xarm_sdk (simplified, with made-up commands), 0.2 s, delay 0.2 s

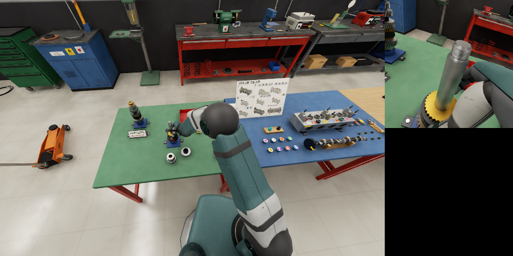R 475 485 120, -12 42 -90, 96 28 0, 69, tips 15 5 125, 21 89 126, 4 91 125. Base. Camera 12 196 841, 59 19 -79, 30 -95 0
arm.set_servo_cartesian([475.3, 484.7, 119.8, -179.8, -26.0, 106.1])
arm.set_gripper_position(615)
arm.move_thumb(15.0, 5.5, 124.9)
arm.move_index(21.0, 89.2, 126.1)
arm.move_middle(4.3, 90.7, 125.4)
base.move(0.0, 0.0, 0.0)

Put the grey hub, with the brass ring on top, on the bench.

arm.set_servo_cartesian([473.8, 488.9, 109.3, -179.8, -25.9, 106.5])
arm.set_gripper_position(633)
arm.move_thumb(15.1, 3.3, 124.6)
arm.move_index(21.1, 89.9, 125.6)
arm.move_middle(4.3, 90.0, 125.4)
base.move(0.1, 0.0, 0.0)
